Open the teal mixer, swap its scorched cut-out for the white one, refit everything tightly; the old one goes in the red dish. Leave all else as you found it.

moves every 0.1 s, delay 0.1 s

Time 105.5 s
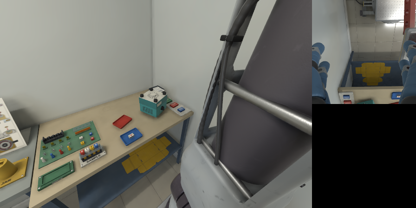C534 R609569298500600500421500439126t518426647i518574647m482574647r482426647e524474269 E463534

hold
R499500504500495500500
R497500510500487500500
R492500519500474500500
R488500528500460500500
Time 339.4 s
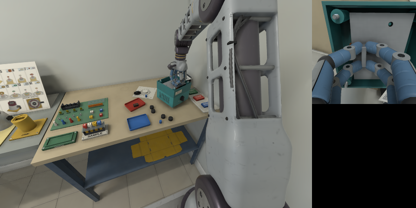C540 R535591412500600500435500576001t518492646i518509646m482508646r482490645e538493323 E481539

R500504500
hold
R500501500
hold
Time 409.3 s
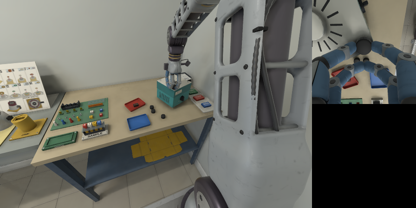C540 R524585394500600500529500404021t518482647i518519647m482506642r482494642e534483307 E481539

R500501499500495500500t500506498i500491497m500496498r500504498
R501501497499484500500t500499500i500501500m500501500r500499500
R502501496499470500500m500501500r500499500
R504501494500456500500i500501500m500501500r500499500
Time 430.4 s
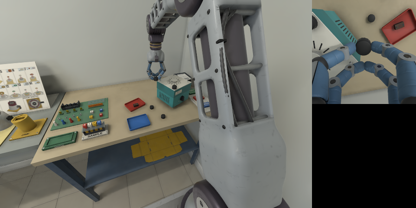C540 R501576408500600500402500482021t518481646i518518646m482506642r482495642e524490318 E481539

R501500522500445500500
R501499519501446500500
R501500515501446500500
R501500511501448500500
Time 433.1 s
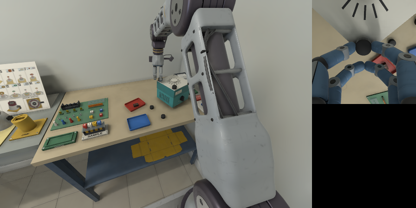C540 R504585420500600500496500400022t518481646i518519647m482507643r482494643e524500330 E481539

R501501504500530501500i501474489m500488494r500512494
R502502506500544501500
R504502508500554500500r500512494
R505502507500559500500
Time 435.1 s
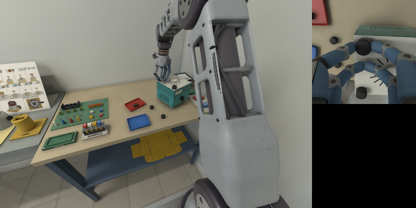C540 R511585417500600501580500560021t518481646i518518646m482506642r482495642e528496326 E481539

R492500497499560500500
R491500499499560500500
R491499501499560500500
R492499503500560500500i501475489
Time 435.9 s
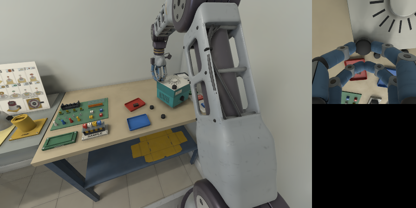C540 R505585418500600500552500414021t518481646i518518647m482506642r482495642e525498327 E481539

R499498501500508500500i501475489
Ri501475489
Ri501475489
R500500500i501475489
Ri502475489
Ri502475489
Ri502475489
R500500500i502475489
Ri502475489
Ri502475489
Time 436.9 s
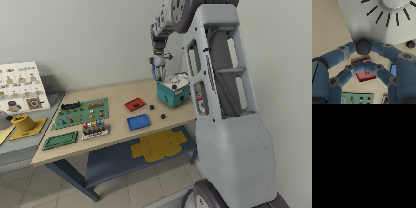C540 R505585418500600500540500408021t518481646i518518647m482506642r482495642e525498328 E481539

Rm500489494r500511494
Ri500476490m500490494r500510494
Rt500508497i500488496m500496497r500504497
R499499499500498500500t500499500i500499500m500502500r500498500
R500498498500489500500i500501500m500503501r500497501
R501499496500476500500
R504500495500462500500t500500499i500500499r500498500
R506500495500449500500t500499500i500501500m500502500
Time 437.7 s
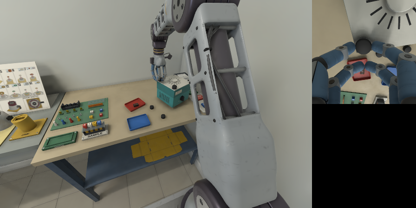C540 R505585417500600500556500417025t518479647i518520647m482509643r482492643e525498327 E481539

R508500496500443500500t500495500i500505500m500506501r500494501
R508501497500441500500t500495500m500511502r500488503
R509500499500441500500t500497500i500503500m500512503r500487503
R509500500500441500500t500501500m500509503
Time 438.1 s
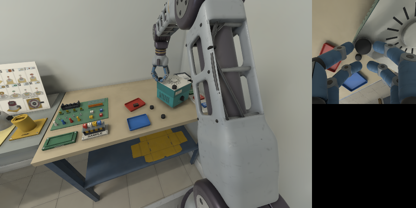C540 R508585416500600500598500482032t518475646i518524647m482514644r482487644e526496326 E481539

R509500502500440500500r500495502
R508500505500440500500r500497501
R507500507500441500500m500501500
R505501508500441500500m500501500
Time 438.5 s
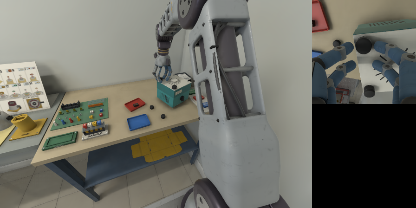C540 R512585416500600500576500565032t518476646i518524647m482523646r482477646e528496326 E481539

R503501508500440500500
R501501509500440500500
R499499509501441500500
R497500509500441500500
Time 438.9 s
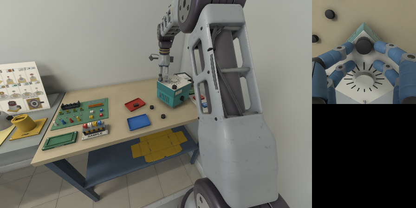C540 R513585420500600500498500600032t518476646i518524647m482523646r482476646e528499329 E481539

R495500508500441500500
R494501507500441500500
R493500505500440500500
R491501504500440500500
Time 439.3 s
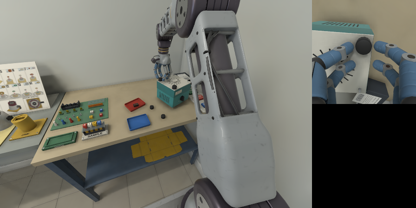C540 R512585423500600500422500563032t518476646i518524647m482523646r482476646e527501332 E481539

R491500502500441500500
R491500499500441500500
R491500497500441500500
R492500496501441500500
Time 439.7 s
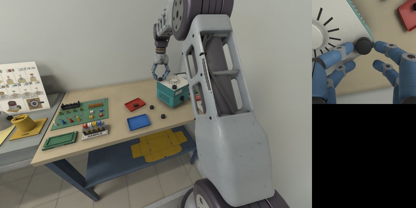C540 R508585424500600500402500479032t518476646i518524647m482523646r482476646e525503333 E481539

R493500495500441500500
R494500493500441500500
R496501492500447500500
R499500493500456500500
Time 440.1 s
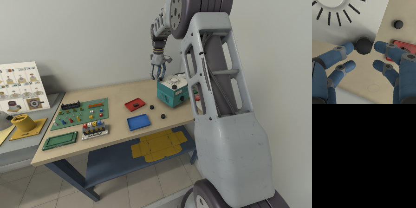C540 R505585422500600500453500411032t518476646i518524647m482523646r482476646e524501331 E481539

R500501496500471500500
hold
hold
R500500500500500500500i500499500
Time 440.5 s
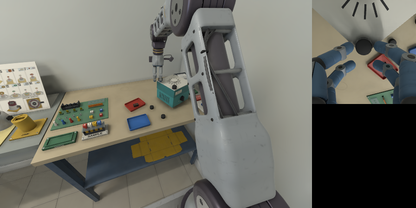C540 R504586420500600500496500400032t518476646i518524647m482523646r482476646e524500330 E481539

R500500500500501500500t500503500i500495500m500497500r500504500
R500500500500502500500t500505500i500494500m500495500r500505500
R500500500500502500500i500494500
R500500501500505500500t500505500i500497499m500495500r500505500
R501500503500516500500t500499500i500499499m500495500r500505500
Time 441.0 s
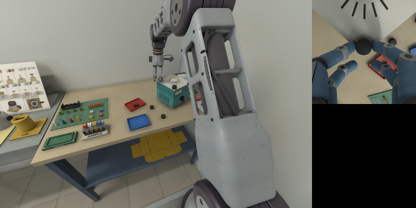C540 R504586420500600500494500400025t518479647i518520647m482520646r482480646e524500330 E481539

R501500505500530500500t500501500i500496499m500499500r500501500
R503500506500544500500t500508497i500487496m500492497r500508497
R504500507500554500500t500515494i500478491m500483492r500517492
R506500507500558500500t500519493i500473489m500479490r500521490
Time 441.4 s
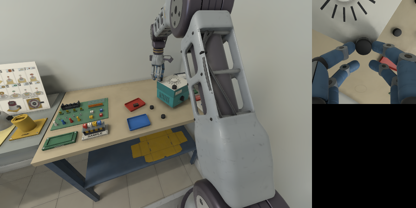C540 R505585422500600500454500411024t518480647i518520647m482515646r482485646e524501331 E481539

R507500506500559500500t500518493i500474489m500485493
R508500504500559500500t500518493i500473489r500511495
R509500502500559500500
R509500500500559500500
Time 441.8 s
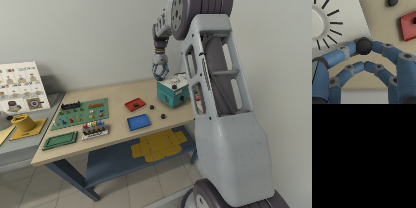C540 R508586424500600500403500477021t518481646i518519647m482505642r482494642e525503333 E481539

R509500498500559500500
R508500496500559500500
R507500494500559500500
R506500493500559500500
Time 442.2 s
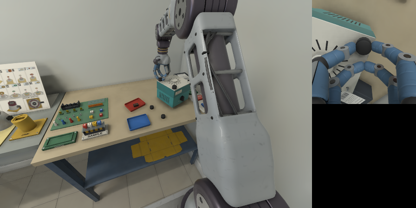C540 R512585423500600500420500560021t518481646i518519647m482505642r482494642e527502332 E481539

R504500492500559500500
R502500491500560500500
R501500490500560500500
R498500491500559500500
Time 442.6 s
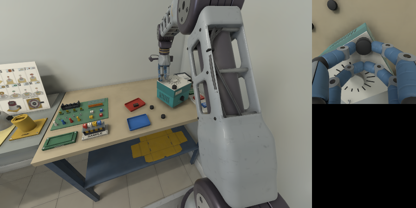C540 R513585420500600500507500600021t518481646i518519647m482505642r482494642e528498328 E481539

R496500491500559500500
R495500492500559500500
R493500494500559500500
R492500496500559500500
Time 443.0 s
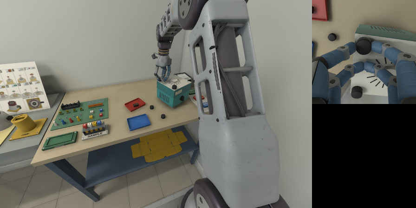C540 R512585417500600500574500567021t518481646i518519647m482505642r482494642e528496326 E481539

R492500497500559501500
R491500499500559501500
R491500501499559500500
R491500504499560500500
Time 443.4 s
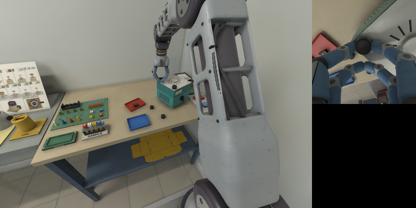C540 R508585415500600501599500486021t518481647i518518647m482505642r482494642e526496325 E481539

R492501505500558500500
R495501505500549500500
R496500505500538500500
R498500503500522500500
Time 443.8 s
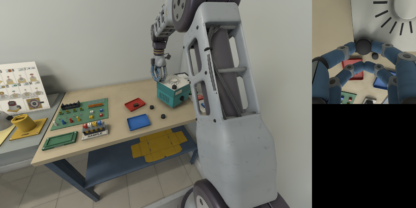C540 R505586417500600500557500418021t518481647i518518647m482505642r482494642e525498327 E481539

hold
hold
hold
Rt500509496i500486495m500494497r500506497
R500500499500496500500t500499500i500499500m500499500r500501500
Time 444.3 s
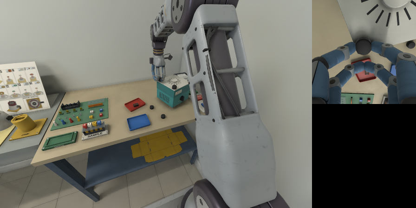C540 R505585418500600500541500409021t518481647i518518647m482505642r482494642e524498328 E481539

R501500498500484500500i500501500m500501500r500499500
R502500496500470500500
R505500495500456500500t500500499i500501500m500501500r500499500
R507500495500446500500t500499500r500499500
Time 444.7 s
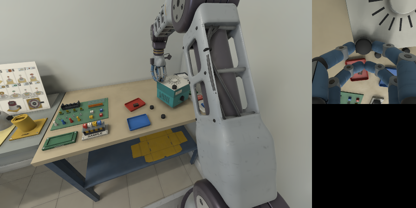C540 R505586417500600500561500420025t518479647i518521647m482507642r482493642e525498327 E481539

R509500496500442500500t500495500i500504499m500505500r500495500
R509500497500441500500t500494500m500511502r500489502
R509500499500440500500t500497500m500513503r500488503
R509500502500440500500t500501500i500501500m500511503r500490503
